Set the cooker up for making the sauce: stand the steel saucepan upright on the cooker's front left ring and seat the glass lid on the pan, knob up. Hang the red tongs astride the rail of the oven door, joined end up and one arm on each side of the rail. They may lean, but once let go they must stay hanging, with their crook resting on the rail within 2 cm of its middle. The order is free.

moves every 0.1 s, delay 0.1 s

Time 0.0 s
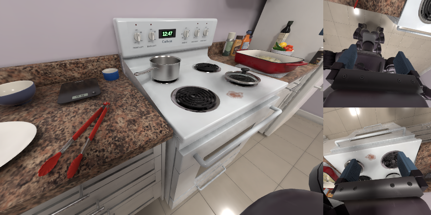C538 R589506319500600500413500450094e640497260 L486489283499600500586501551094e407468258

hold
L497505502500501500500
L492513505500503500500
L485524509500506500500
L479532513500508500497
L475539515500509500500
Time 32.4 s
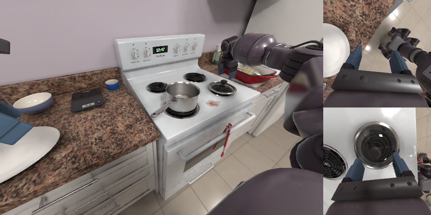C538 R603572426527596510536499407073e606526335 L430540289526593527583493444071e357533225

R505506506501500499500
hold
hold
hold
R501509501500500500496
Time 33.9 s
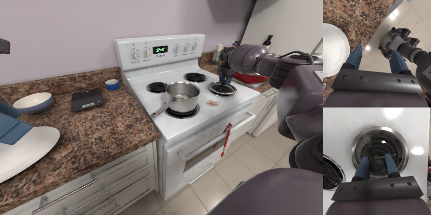C538 R606584428528595511536500407040e602533337 L430540289526593527583493444071e357533225

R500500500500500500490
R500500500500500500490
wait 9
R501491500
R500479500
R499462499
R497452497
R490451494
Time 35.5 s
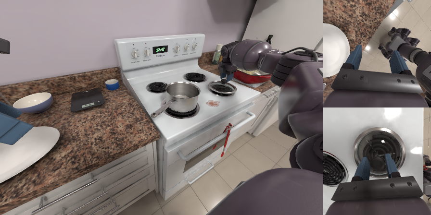C538 R605575428528595511536500407041e603529337 L430540288526593527583493444071e357533225

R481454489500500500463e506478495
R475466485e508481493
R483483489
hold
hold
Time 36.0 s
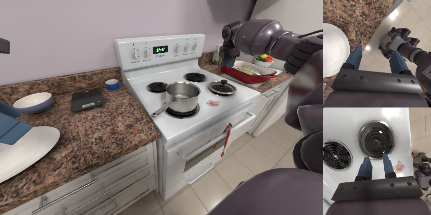C538 R597555423528595512536500407024e606520334 L430540288526593527583493444071e357533225

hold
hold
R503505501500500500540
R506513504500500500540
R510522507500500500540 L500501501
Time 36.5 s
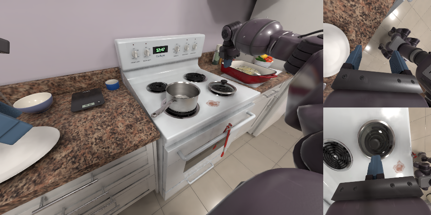C538 R598556423528595511536500407000e606520334 L430540288526593527583493444071e357533225

R513526509500500500540
R514528509500500500540
R513528509500500500540
R511523508500500500540
R508516505501500500536
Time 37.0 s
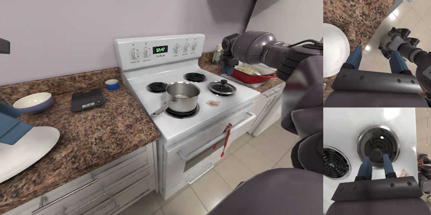C538 R604570427528595511536500407037e603526337 L430540289526593527583493444071e357533225

R504507502
hold
hold
hold
R500510500500500500495
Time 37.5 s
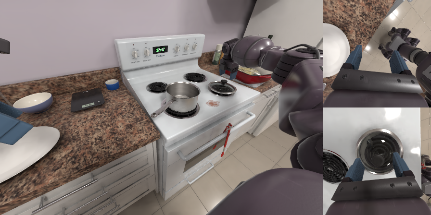C538 R606574429528595512536501407073e602529337 L430540289526593527583493444071e357533225

R500519500500500500490
R500524500
R500522500
R500513499
hold
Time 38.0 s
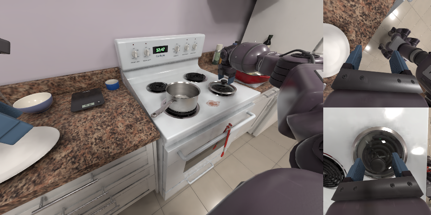C538 R606583429528595511536500407063e602532337 L430540289526593527583493444071e357533225

hold
R500500500500500500460
R500501501499500500460
R500501501499500500460
R500500500500500499490
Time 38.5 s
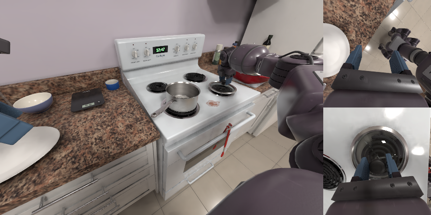C538 R606584429528595511536500407040e602533338 L430540289526593527583493444071e357533225

R500501500500500499490
R500501500500500500490
hold
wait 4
R500490500
R500479500
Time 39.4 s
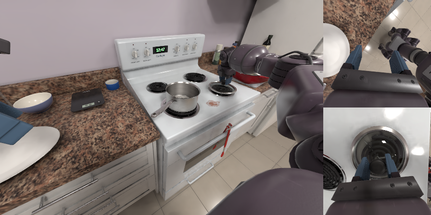C538 R606584429528595511536500407040e602533337 L430540289526593527583493444071e357533225

R499462499
R497451497
R490447493
R481451488e506477494
R469462482e509480491
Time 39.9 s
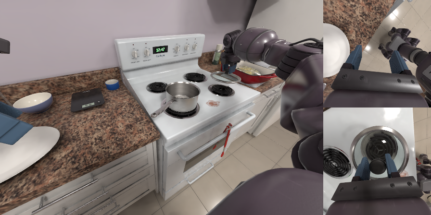C538 R603562427528595511536500407040e603525336 L430540289526593527583493444071e357533225

R460473477e509486492
R454487473e508490493
R452495472
R451499471
R451500471
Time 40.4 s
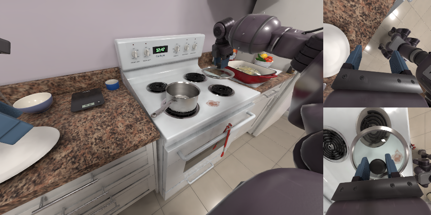C538 R581552414529595512536501407040e608518332 L430540289526593527583493444071e357533225

R450500471
R450500471
R451500471
R450500471
R450501471
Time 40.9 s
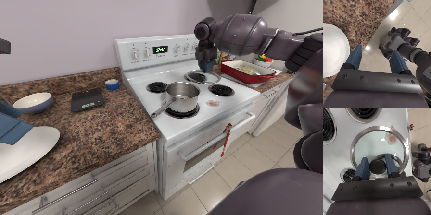C538 R555552399529595512536501407040e606519334 L430540289526593527583493444071e357533225

R450501472e481501513
R453504473e481492511
R457507475e479491511
R469512482
R482516489
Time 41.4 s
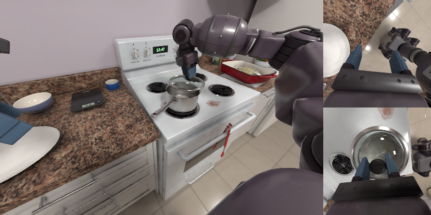C538 R531554384528595512536501407040e596518340 L430540289526593527583493444071e357533225

R493512496
hold
R499499499
hold
hold
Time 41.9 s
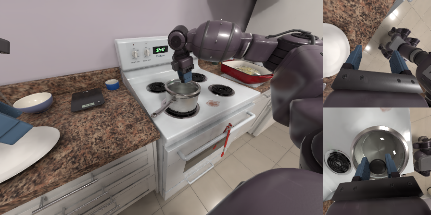C538 R528558383528595511536500407040e594520342 L430540289526593527583493444071e357533225

R501501501
R502502501
R502503500
R502504500
R501504500
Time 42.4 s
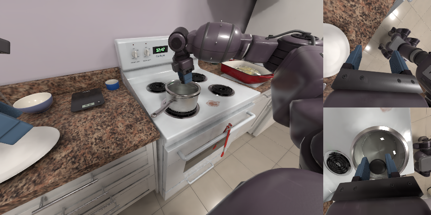C538 R529560383528595511536500407040e594520341 L430540289526593527583493444071e357533225

R500504500
R500504500
R500504500
R500504500
R499505500
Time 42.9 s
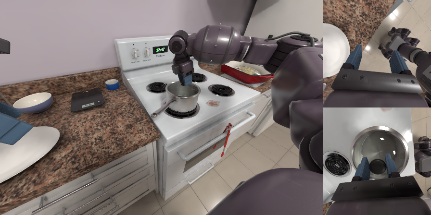C538 R529562383528595511536500407040e595521341 L430540289526593527583493444071e357533225

R500499500
hold
hold
hold
hold
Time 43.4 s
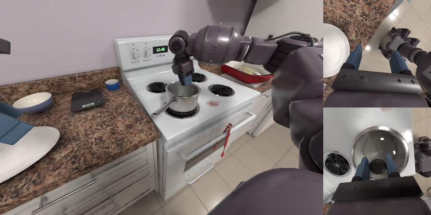C538 R529562383528595511536500407040e595521341 L430540289526593527583493444071e357533225

hold
R499500500500500500522
hold
hold
hold
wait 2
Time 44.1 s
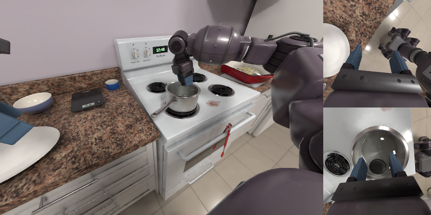C538 R529562383528595511536500407062e594521341 L430540289526593527583493444071e357533225

hold
hold
R500491500
R501481500500500500507
R504468501e501483497
R509460502500500500515e504476494
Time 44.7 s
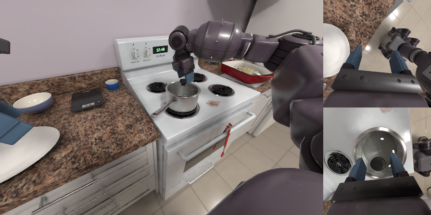C538 R529557383528595511536500407062e594520341 L430540289526593527583493444071e357533225

R520459506
R530465509500500500518
R537472512
R538478512500500500506
R531485509
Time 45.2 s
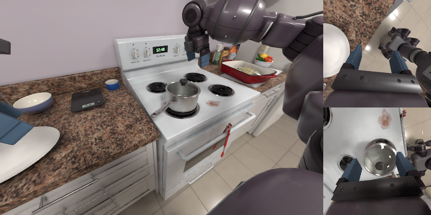C538 R543538387528595511536500407093e600511336 L430540289526593527583493444071e357533225

R522490507
R511495504
R504498501
hold
hold
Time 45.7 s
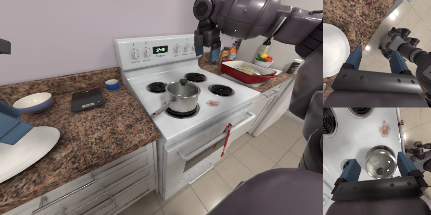C538 R551535390528595511536500407094e605509332 L430540289526593527583493444071e357533225

hold
hold
hold
hold
hold
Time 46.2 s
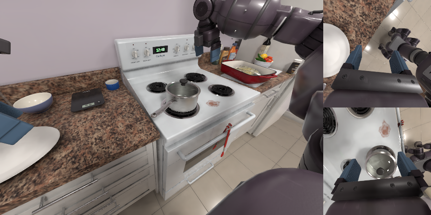C538 R551535390528595511536500407094e605509332 L430540289526593527583493444071e357533225

hold
hold
hold
hold
hold
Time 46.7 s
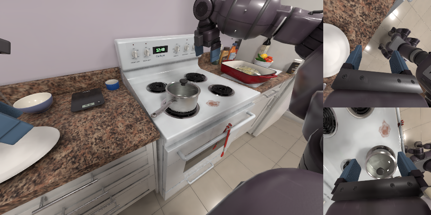C538 R551535390528595511536500407094e605509332 L430540289526593527583493444071e357533225

done
